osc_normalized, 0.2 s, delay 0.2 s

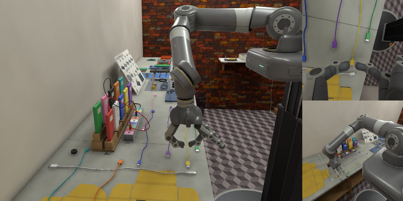R 447 174 867, -7 -8 -99, -100 1 7, 13, tips 0 -19 158, 30 124 158, 0 17 160, -30 125 157. Base. Camera 583 951 1338, 0 -94 -34, -100 1 -1

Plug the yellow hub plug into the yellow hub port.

[-0.006, 0.008, -0.015, 0.003, -0.001, -0.014, 0.82, 0.000, 0.000, 0.000, 0.000, 0.000, 0.000, 0.000, 0.000, 0.000, 0.000, 0.000, 0.000, 0.000, 0.000, 0.000]
